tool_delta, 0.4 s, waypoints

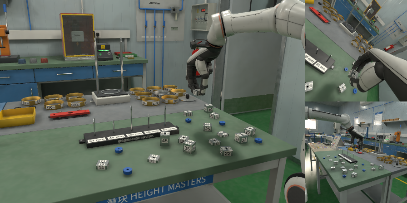R 195 257 1036, 10 99 3, -39 1 92, 29, tips 21 41 176, 33 91 178, 9 91 178, -14 61 80, -31 59 72. Base. Camera 1219, 0 29 96, 100 -1 0

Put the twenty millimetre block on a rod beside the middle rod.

R597514490500500500485t502522494i499488497m499488496r500500500l501500501
